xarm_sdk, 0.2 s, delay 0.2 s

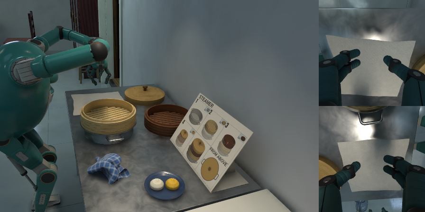R 432 -6 203, 0 0 -100, -100 6 0, 46, tips 0 -32 145, 12 31 147, -12 31 147. L 440 297 137, 0 0 -100, 100 -4 0, 46, tips 0 32 145, 12 -31 147, -12 -31 147. Base. Camera 188 -1546 764, 35 84 -42, 93 -36 6
right.set_servo_cartesian([431.5, -6.4, 202.7, -179.7, 0.1, -93.2])
right.set_gripper_position(308)
right.move_thumb(0.0, -31.8, 145.5)
right.move_index(11.5, 31.0, 146.7)
right.move_middle(-11.5, 30.9, 146.5)
left.set_servo_cartesian([439.8, 296.5, 136.8, -179.8, -0.1, 87.4])
left.set_gripper_position(310)
left.move_thumb(0.0, 32.1, 145.4)
left.move_index(11.5, -31.0, 146.9)
left.move_middle(-11.5, -31.0, 146.5)
base.move(0.0, 0.0, 0.0)

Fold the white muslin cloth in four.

right.set_servo_cartesian([431.6, -6.3, 193.6, -179.7, 0.1, -93.2])
right.set_gripper_position(310)
right.move_thumb(0.0, -32.1, 145.5)
right.move_index(11.5, 31.2, 147.1)
right.move_middle(-11.5, 31.0, 146.9)
left.set_servo_cartesian([440.0, 296.5, 136.8, -179.8, -0.1, 87.4])
left.set_gripper_position(314)
left.move_thumb(0.0, 32.3, 145.4)
left.move_index(11.5, -31.4, 146.9)
left.move_middle(-11.5, -31.4, 147.0)
base.move(-0.2, 0.0, 0.0)
